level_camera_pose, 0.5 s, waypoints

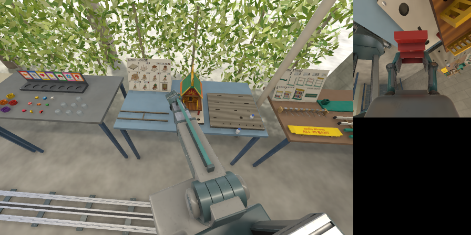R 72 807 643, 43 90 4, 58 -31 75, 49. Base. Camera 909, 0 79 61, 100 0 0
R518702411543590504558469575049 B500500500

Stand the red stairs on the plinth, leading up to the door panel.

R523702416513592537594476526040
